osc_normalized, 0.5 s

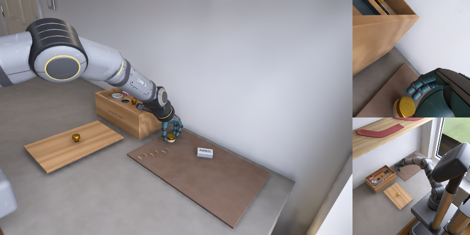R 670 -66 29, 0 0 -100, 100 0 0, 44, tips 13 11 104, 18 68 106, 3 68 105. Base. Camera 126 -512 472, 70 55 -46, 65 -76 9

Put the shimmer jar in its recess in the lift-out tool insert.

[0.000, 0.000, 0.000, 0.000, 0.000, 0.000, 0.30, 0.001, 0.048, 0.000, 0.000, -0.062, 0.000, 0.000, -0.056, 0.000, 0.000, 0.000, 0.000]
